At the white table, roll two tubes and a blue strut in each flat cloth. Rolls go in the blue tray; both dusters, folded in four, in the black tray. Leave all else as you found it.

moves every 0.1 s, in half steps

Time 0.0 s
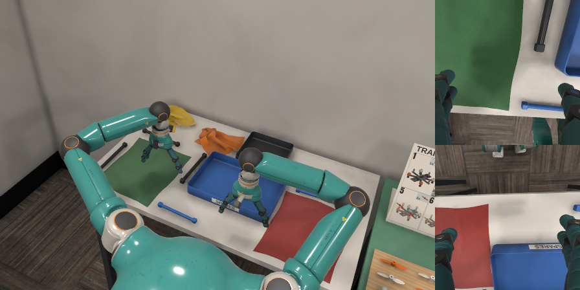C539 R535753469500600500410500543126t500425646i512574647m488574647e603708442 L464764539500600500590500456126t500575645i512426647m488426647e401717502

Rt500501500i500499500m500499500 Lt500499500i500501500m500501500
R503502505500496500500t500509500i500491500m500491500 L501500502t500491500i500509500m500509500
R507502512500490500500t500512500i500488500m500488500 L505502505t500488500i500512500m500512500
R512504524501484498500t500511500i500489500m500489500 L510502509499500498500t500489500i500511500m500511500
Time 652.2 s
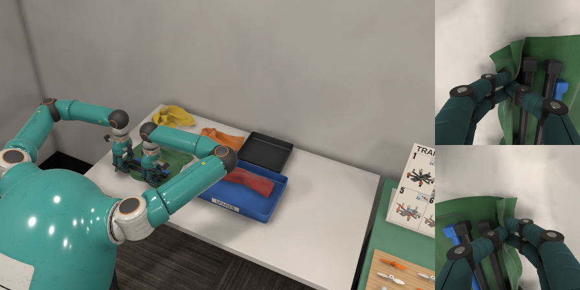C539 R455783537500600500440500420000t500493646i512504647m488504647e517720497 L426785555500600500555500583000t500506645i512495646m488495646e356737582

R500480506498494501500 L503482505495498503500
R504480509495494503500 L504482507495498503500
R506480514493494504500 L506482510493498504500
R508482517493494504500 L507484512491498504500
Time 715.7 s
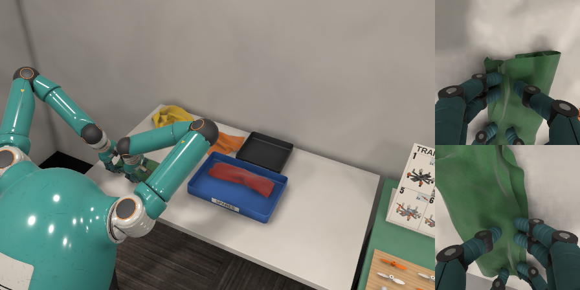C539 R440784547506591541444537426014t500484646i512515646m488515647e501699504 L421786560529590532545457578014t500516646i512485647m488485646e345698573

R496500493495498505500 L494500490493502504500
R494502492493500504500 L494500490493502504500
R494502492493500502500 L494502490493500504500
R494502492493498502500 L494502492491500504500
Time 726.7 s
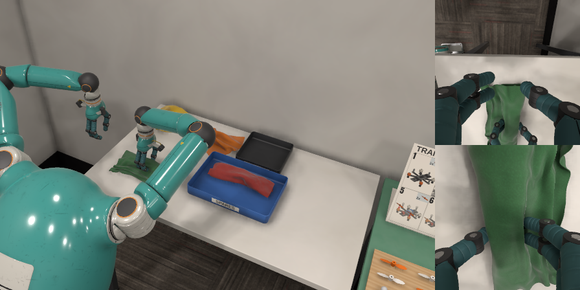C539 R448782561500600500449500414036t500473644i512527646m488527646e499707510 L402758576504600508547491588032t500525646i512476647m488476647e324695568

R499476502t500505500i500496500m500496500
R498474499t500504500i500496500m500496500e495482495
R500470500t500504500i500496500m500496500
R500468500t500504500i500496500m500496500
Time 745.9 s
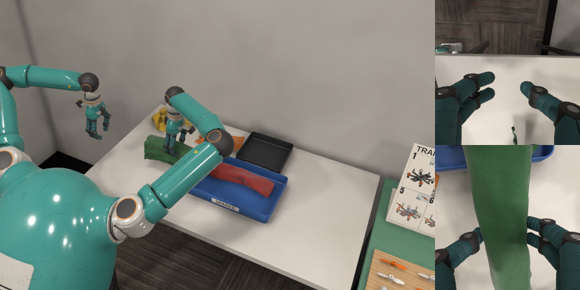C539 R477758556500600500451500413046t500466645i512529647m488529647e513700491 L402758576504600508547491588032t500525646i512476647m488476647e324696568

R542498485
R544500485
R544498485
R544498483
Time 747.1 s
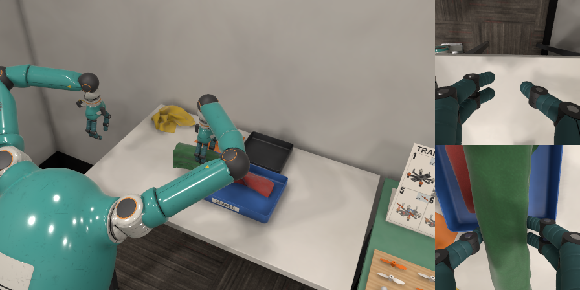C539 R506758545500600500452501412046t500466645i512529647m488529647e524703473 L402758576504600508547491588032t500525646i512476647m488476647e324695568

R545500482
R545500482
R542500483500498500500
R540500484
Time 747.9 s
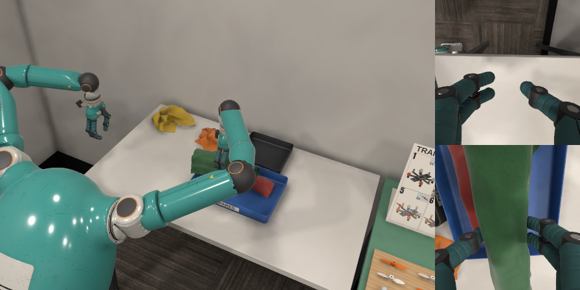C539 R524759538500600501453501412046t500466645i512529647m488529647e527707464 L402758576504600508547491588032t500525646i512476647m488476647e324695568

R531500486
R529500487
R529502487e501498490
R524510488
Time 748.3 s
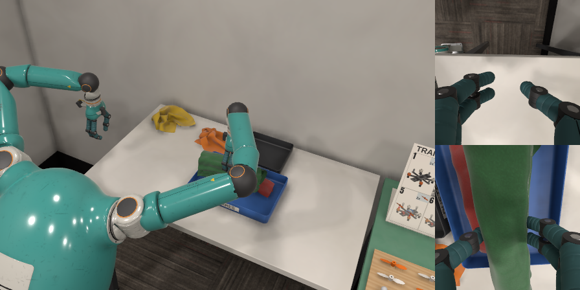C539 R530759535500600501452501412046t500466645i512529647m488529647e528707461 L402758576504600508547491588032t500525646i512476647m488476647e324696568

R522514490
R521520491
R519520493
R517520492
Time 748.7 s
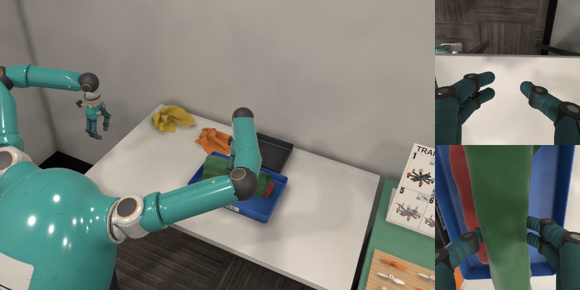C539 R534763533500600501452501412046t500466645i512529647m488529647e529709459 L402758576504600508547491588032t500525646i512476647m488476647e324696568

R512516493
R507510496
hold
hold
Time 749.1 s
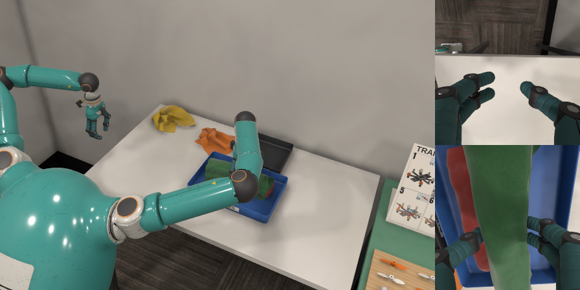C539 R536765532500600501453501412046t500466645i512529647m488529647e529710458 L402758576504600508547491588032t500525646i512476647m488476647e324696568

hold
hold
hold
hold
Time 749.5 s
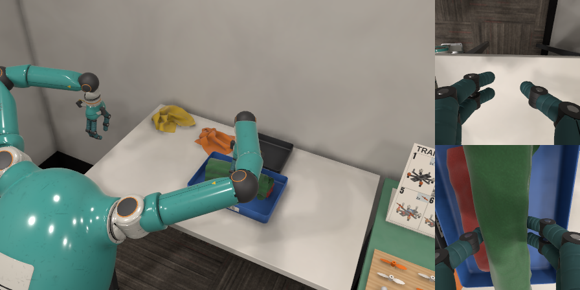C539 R536765532500600501452501412046t500466645i512529647m488529647e529710458 L402758576504600508547491588032t500525646i512476647m488476647e324696568

hold
hold
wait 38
R502504501
R501508502
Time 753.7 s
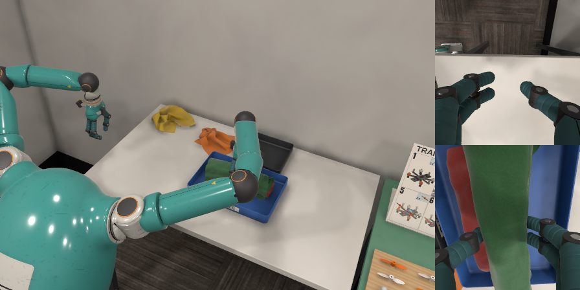C539 R536766532500600501452501412046t500466645i512529647m488529647e529710458 L402758576504600508547491588032t500525646i512476647m488476647e324696568

R501512502
R501514502
R501514502
R499514502500498500500
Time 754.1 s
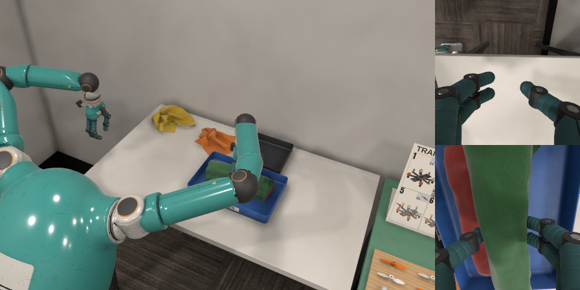C539 R537768533500600501452501412046t500466645i512529647m488529647e529711459 L402758576504600508547491588032t500525646i512476647m488476647e324696568

R500514500
R500514500
R502514501
R500512500498500501500
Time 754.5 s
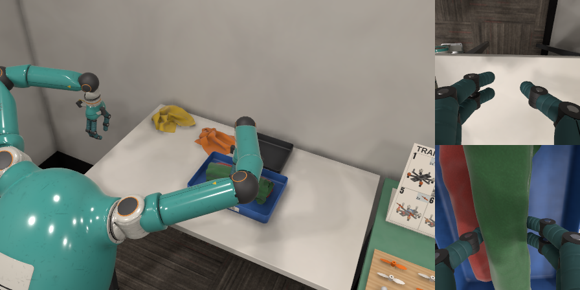C539 R537772533500600500453501412046t500466645i512529647m488529647e530711459 L402758576504600508547491588032t500525646i512476647m488476647e324696568

R500512500
R498512499500500500500
R496510493
R493508488
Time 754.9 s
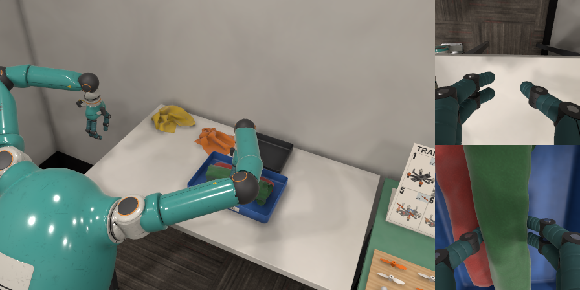C539 R536774533500600500453500412046t500466645i512529647m488529647e530712459 L402758576504600508547491588032t500525646i512476647m488476647e324696568

R494506484
R492506483
R492508485
R493510488
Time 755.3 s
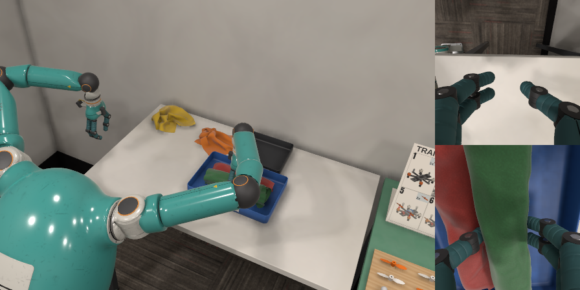C539 R535776530500600500453500412046t500466645i512529647m488529647e530713455 L402758576504600508547491588032t500525646i512476647m488476647e324696568

R495510488
R495510488
R495510488
R495510488
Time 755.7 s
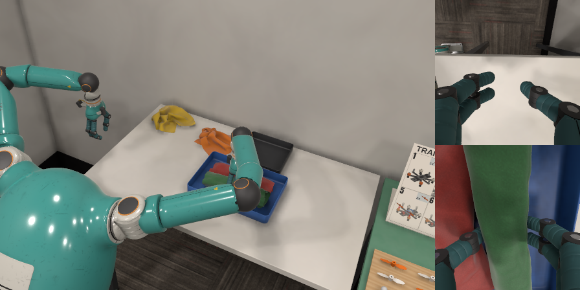C539 R534778527500600500453500412046t500466645i512529647m488529647e531713453 L402758576504600508547491588032t500525646i512476647m488476647e324696568

R496510491
R496510493
R495510495
R497508495
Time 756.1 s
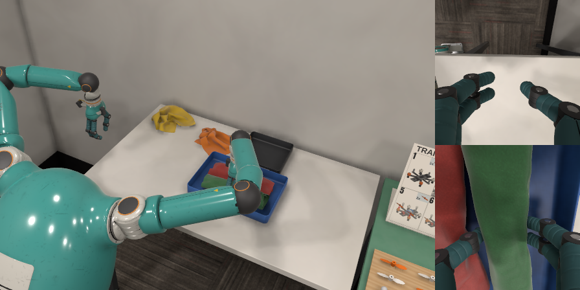C539 R533781525500600500453500412046t500466645i512529647m488529647e531714451 L402758576504600508547491588032t500525646i512476647m488476647e324696568

R499508496
R499508496
hold
hold
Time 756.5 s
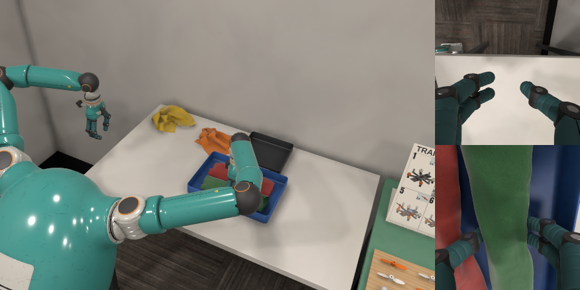C539 R532782524500600500453500412046t500466645i512529647m488529647e531714451 L402758576504600508547491588032t500525646i512476647m488476647e324696568

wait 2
R500500500
R498502499
R499504498
R501504498
R500504500
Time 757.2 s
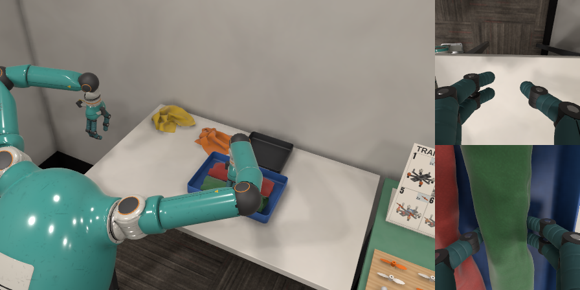C539 R532783524500600500453500412046t500466645i512529647m488529647e531714450 L402758576504600508547491588032t500525646i512476647m488476647e324696568

R500504500e498492499
R498504499
R498504499m500491498
R501506498t500508499i500493499m500493499
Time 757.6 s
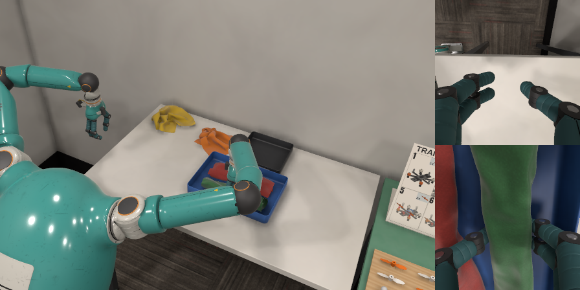C539 R532784524500600500453500412030t500475643i512522646m488522645e531713451 L402758576504600508547491588032t500525646i512476647m488476647e324695568

R500498500i500494499
R500496500t500507499i500494499m500494499
Rt500506499i500494499m500495499
Rt500505499i500494499m500495499
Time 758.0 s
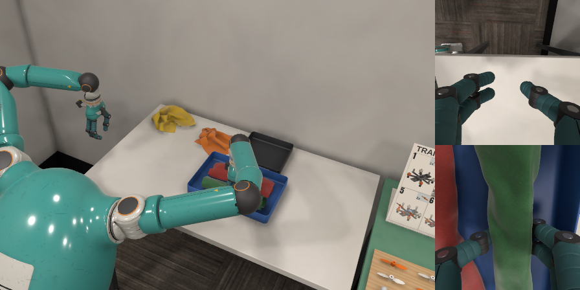C539 R532783524500600500453500412017t500482643i512516645m488516645e531713451 L402758576504600508547491588032t500525646i512476647m488476647e324695568

Rt500505499m500495499
Rt500504499i500495499
Rt500504499m500496499
Rt500504499
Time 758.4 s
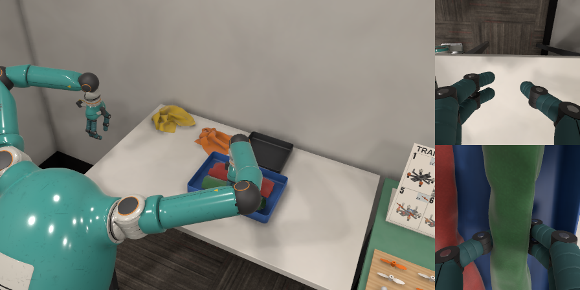C539 R532783524500600500453500412011t500484642i512512645m488513644e531713451 L402758576504600508547491588032t500525646i512476647m488476647e324695568

Rt500504499i500496499
Rt500502500i500499500m500500501
Rt500491502i500511502m500511502
Rt500479503i500524502m500523503
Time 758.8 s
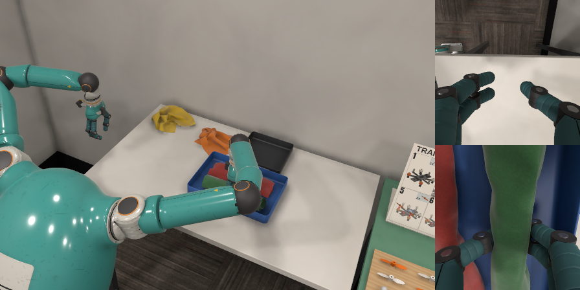C539 R532783524500600500453500412014t500483643i512514645m488514645e531713451 L402758576504600508547491588032t500525646i512476647m488476647e324695568

Rt500476502i500526501m500526501
hold
Rt500491500m500510500
hold
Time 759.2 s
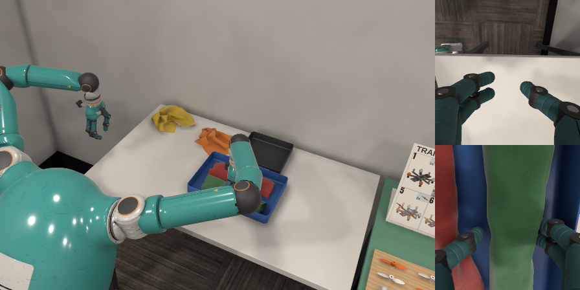C539 R532783524500600500453500412061t500460645i512538646m488539646e531713451 L402758576504600508547491588032t500525646i512476647m488476647e324695568

Rm500501500
hold
hold
hold
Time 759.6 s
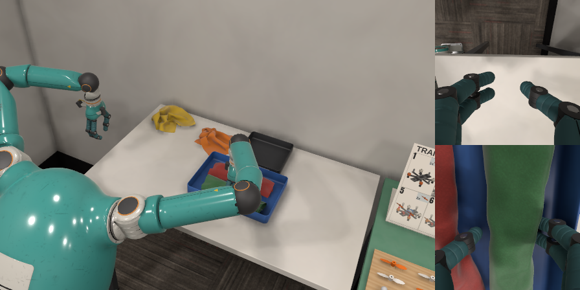C539 R532783524500600500453500412064t500459646i512540646m488540647e531713451 L402758576504600508547491588032t500525646i512476647m488476647e324695568

hold
hold
hold
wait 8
R499496496
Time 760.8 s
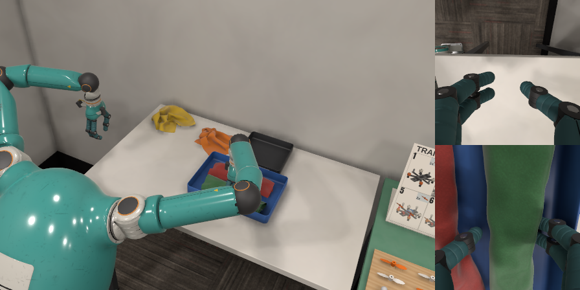C539 R532783524500600500453500412064t500459646i512540646m488540647e531713451 L402758576504600508547491588032t500525646i512476647m488476647e324695568

R498490493
R497484495
R499480498
R500478500
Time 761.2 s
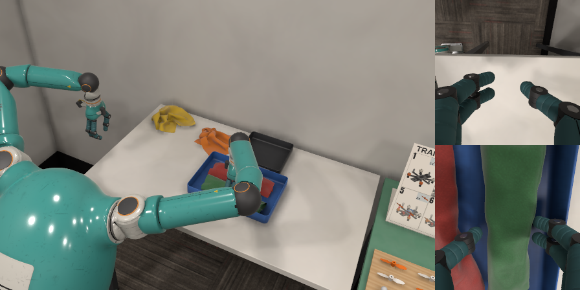C539 R532780523500600500453500412064t500459646i512540646m488540646e531713449 L402758576504600508547491588032t500525646i512476647m488476647e324695568

R500476500
R500474500
R500472500
R500472500
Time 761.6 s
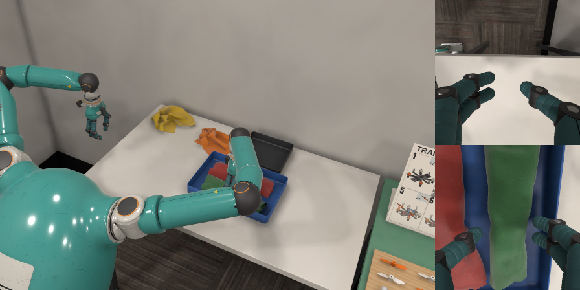C539 R532775523500600500453500412064t500459646i512540646m488540646e530712449 L402758576504600508547491588032t500525646i512476647m488476647e324695568

R499472502500502500500
R501470502500504500500
R499470502500506500500
R499470504500506500500
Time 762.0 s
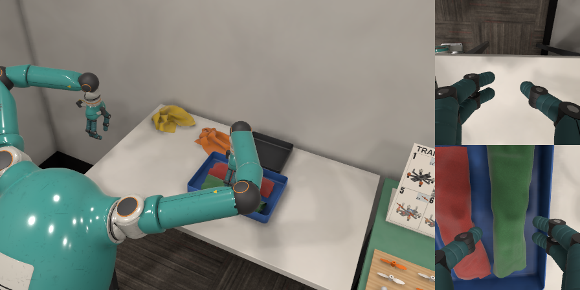C539 R532769523500600500451500413064t500459646i512540646m488540646e530711449 L402758576504600508547491588032t500525646i512476647m488476647e324695568

R498470506500506500500
R500472508500506500500
R500472508500506500500
R500472508500506500500
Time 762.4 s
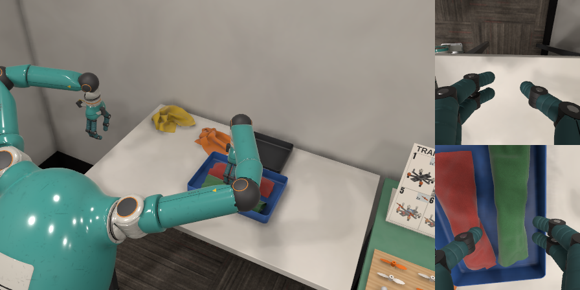C539 R532763524500600500448500415064t500459646i512540646m488540646e530710450 L402758576504600508547491588032t500525646i512476647m488476647e324695568

R498474508500506500500
R497476510500504500500
R499476510500504500500
R500478508500504500500e495486511
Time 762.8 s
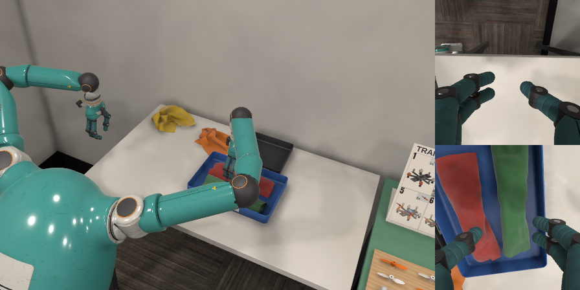C539 R531757527500600500444500417064t500459646i512540646m488540646e529708453 L402758576504600508547491588032t500525646i512476647m488476647e324695568

R500480508500504500500
R500484508500504500500
R498486506
R499492504500502500500
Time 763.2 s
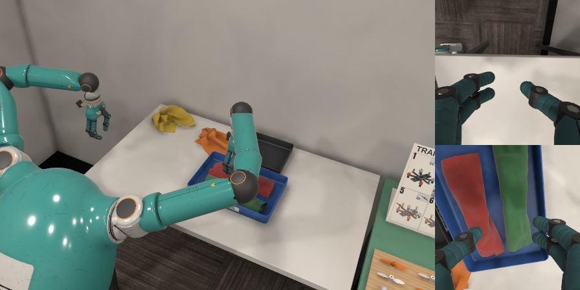C539 R531753528500600500442500419064t500459646i512540646m488540646e528706455 L402758576504600508547491588032t500525646i512476647m488476647e324696568

hold
R500500500
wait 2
B502497500
B505491500
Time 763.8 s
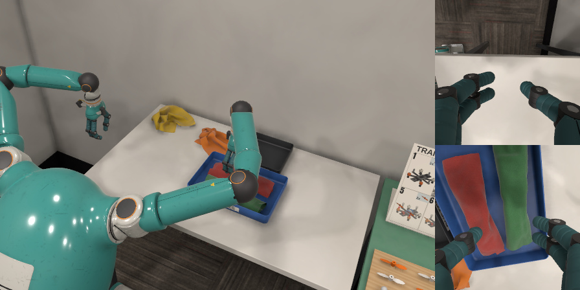C539 R531752528500600500441500419064t500459646i512540646m488540646e529706455 L402757576504600508547491588032t500525646i512476647m488476647e325696568

B509484500
R506504500500500500500 B512478500
B515473500
B517469500
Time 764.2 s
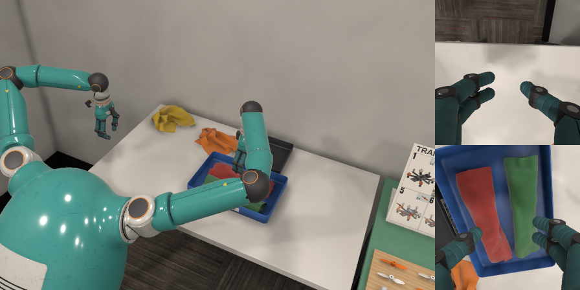C539 R542753529500600500441500419064t500459646i512540646m488540646e539706455 L412758577504600508547491588032t500525646i512476647m488476647e334696568

R500500500 B518467500
B519466500
B519465500
B519466500
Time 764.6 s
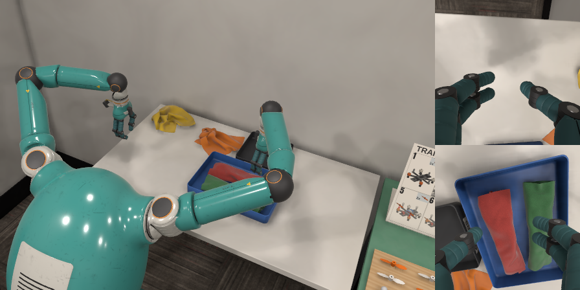C539 R558753530500600500441500419064t500459646i512540646m488540646e555706456 L429758578504600508547491588032t500525646i512476647m488476647e351696569

B518468500
B515472500
B512477500
B510483500
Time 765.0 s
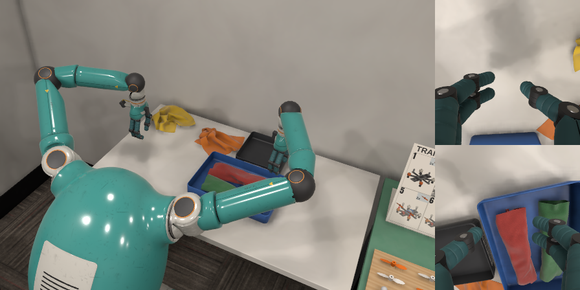C539 R573753530500600500441500419064t500459646i512540646m488540646e569706457 L443758579504600508547491588032t500525646i512476647m488476647e365696570

B507489500
hold
hold
hold
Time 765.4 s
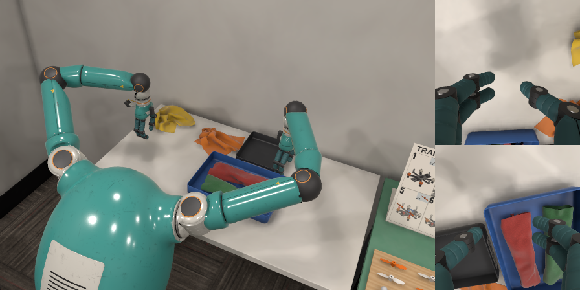C539 R576753531500600500441500419064t500459646i512540646m488540646e573706457 L446758579504600508547491588032t500525646i512476647m488476647e369696570

hold
hold
hold
R500500500
hold
